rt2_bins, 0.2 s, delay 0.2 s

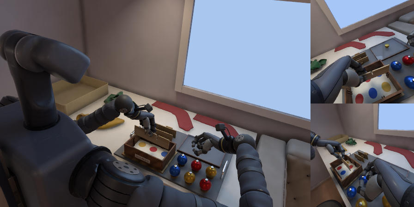R 516 -209 925, -40 58 -71, 82 57 1, 4, tips 18 33 106, 18 61 108, 6 43 75, -10 40 66, -21 39 60. L 509 -5 912, 4 -32 -95, -99 -11 0, 0, tips 14 -41 125, 24 -53 126, 6 -55 125, -10 -43 56, -22 -42 51. Base. Camera -157 -460 1522, 73 49 -49, 58 -81 6

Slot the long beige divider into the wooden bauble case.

0 128 128 128 128 128 128 243 128 128 128 128 128 128 128 128 128 128 128 128 128 128 128 127 127 125 132 123 134 255 128 128 128 128 128 128 128 128 128 128 128 128 128 128 128 128 128 128
